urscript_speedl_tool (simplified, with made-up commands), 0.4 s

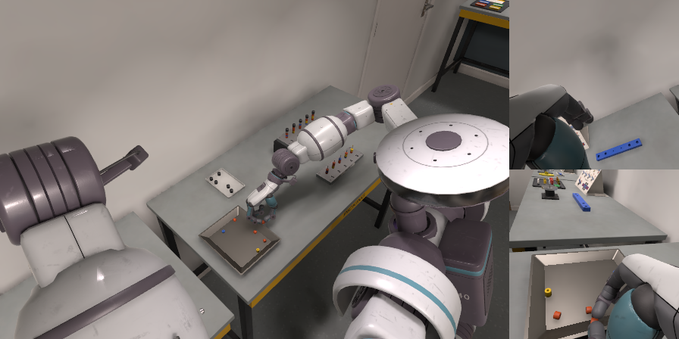R 9 1093 833, 10 92 -37, -98 2 -21, 0, tips 24 44 133, 27 70 136, 9 54 85. L -281 456 304, 0 100 0, 83 0 -56, 119, tips 21 14 152, 30 -130 154, 6 -130 154. Base. Camera 1130, -1 70 72, 100 2 0

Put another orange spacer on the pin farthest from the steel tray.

right: speedl(in_tool([-0.153, -0.157, -0.092, -0.07, -0.57, 0.24]), a=5)
right: rq_move(255)
right: set_thumb([0.000, 0.000, 0.000])
right: set_index([0.000, 0.000, 0.000])
right: set_middle([0.000, 0.003, -0.003])
left: speedl(in_tool([0.000, 0.000, 0.000, 0.00, 0.00, 0.00]), a=5)
left: rq_move(0)
left: set_thumb([0.000, 0.000, 0.000])
left: set_index([0.000, 0.000, 0.000])
left: set_middle([0.000, 0.000, 0.000])
set_base([0.000, 0.000, 0.000])
